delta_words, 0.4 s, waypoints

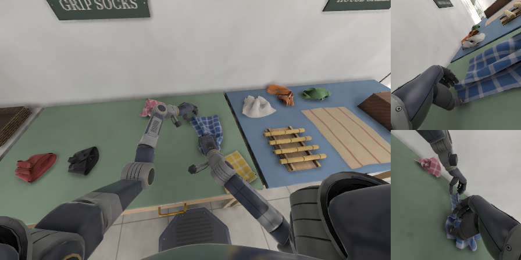R 36 584 350, -11 89 44, -21 -45 87, 33, tips 15 24 124, 21 72 125, 4 72 126, -13 73 122, -28 75 109. L -17 583 559, 33 91 26, -71 42 -56, 34, tips 15 -23 124, 21 -72 125, 4 -73 125, -12 -73 121, -28 -75 110. Base. Camera 1409, 0 79 61, 100 0 0

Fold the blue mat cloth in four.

R left 2 down 3 near 4 tipnear 1 ccw 2 open 9t500491501i500500500m500500500l501500500 L left 51 down 2 near 13 ccw 8 open 5t499505500i500500500r500500500l500500500 B500500500
